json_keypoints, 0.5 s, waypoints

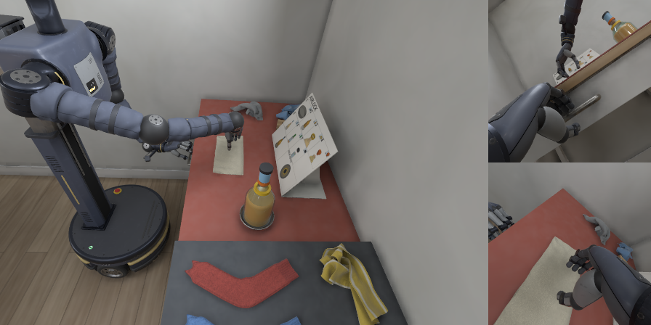R 618 62 827, 0 0 -100, -1 100 0, 50, tips 15 14 124, 21 79 125, 4 79 125, -12 79 122, -28 81 109. L 421 115 683, 84 -11 -53, -52 7 -85, 29, tips 15 -25 124, 21 -69 125, 4 -69 126, -12 -70 122, -27 -72 110. Base. Camera 626 -849 1572, 6 72 -69, 100 0 8
{"right": {"points": [618.5, 62.5, 946.8, 618.7, 27.4, 826.8, 618.1, 97.2, 826.7], "thumb": [15.1, 14.3, 124.1], "index": [21.1, 79.0, 125.0], "middle": [3.7, 79.2, 125.5], "ring": [-12.3, 79.3, 121.8], "little": [-27.9, 81.2, 109.5]}, "left": {"points": [319.6, 128.8, 746.1, 408.0, 116.6, 662.2, 433.6, 113.4, 704.0], "thumb": [15.2, -25.0, 124.3], "index": [20.7, -68.8, 125.3], "middle": [3.7, -69.4, 125.5], "ring": [-12.4, -69.8, 121.6], "little": [-27.3, -71.6, 109.6]}, "base": [0.0, 0.0, 0.000]}

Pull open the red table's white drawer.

{"right": {"points": [618.2, 62.6, 946.9, 618.5, 27.5, 827.0, 617.8, 97.2, 826.9], "thumb": [15.1, 14.2, 124.2], "index": [21.1, 79.1, 124.9], "ring": [-12.2, 79.4, 121.8], "little": [-27.9, 81.2, 109.4]}, "left": {"points": [319.4, 128.6, 746.1, 410.5, 116.2, 666.6, 430.5, 113.6, 699.2], "thumb": [15.2, -29.0, 124.3], "index": [20.7, -62.7, 125.3], "middle": [3.7, -62.0, 125.6], "ring": [-12.4, -63.6, 121.6], "little": [-27.3, -65.4, 109.6]}, "base": [-0.1, 0.0, 0.000]}
